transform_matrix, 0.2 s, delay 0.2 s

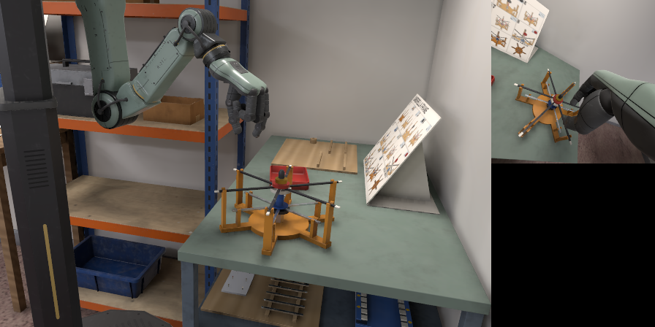R 327 -322 241, 1 -1 -100, 53 -85 1, 15, tips 20 32 149, 21 81 150, 8 52 90, -13 48 80. Base. Camera -128 -1138 470, 46 83 -32, 88 -48 3
matrix: 0.848 0.530 0.009 0.327 0.530 -0.848 -0.006 -0.322 0.005 0.010 -1.000 0.241; gripper: 0.015; thumb: 0.020 0.032 0.149; index: 0.021 0.081 0.150; middle: 0.008 0.052 0.090; ring: -0.013 0.048 0.080
base: 0.000 0.000 0.000

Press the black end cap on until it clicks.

done
